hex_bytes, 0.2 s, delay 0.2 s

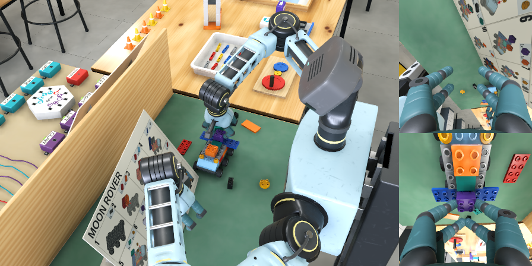R 44 978 997, 11 94 33, -92 -3 40, 25, tips 18 -19 130, 19 22 131, -19 4 126, -19 -6 127. L -61 879 606, 17 97 20, -75 -1 67, 43, tips 19 30 131, 19 -29 131, -19 -30 131, -19 30 131. Base. Camera 1973, -2 71 71, 100 3 0

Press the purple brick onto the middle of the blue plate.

814803827800800800E868008008008008008008008008008008008008008008008008008009C5800800800800800800800800800800800800800800800
